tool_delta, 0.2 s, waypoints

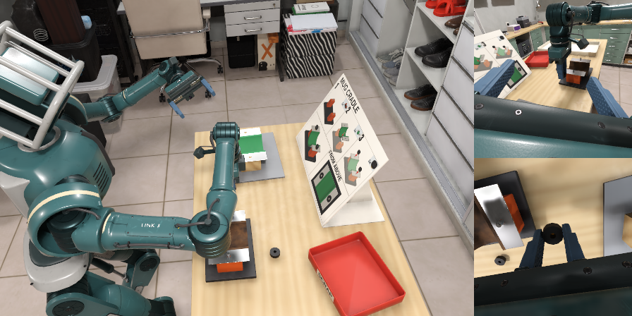R -74 887 812, -1 100 0, -9 0 100, 28. L -176 733 1035, 51 7 -86, -83 33 -46, 110. Base. Camera 997, -4 69 73, 100 6 0

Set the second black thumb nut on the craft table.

R493519545499499550472 L500500500 B500500500
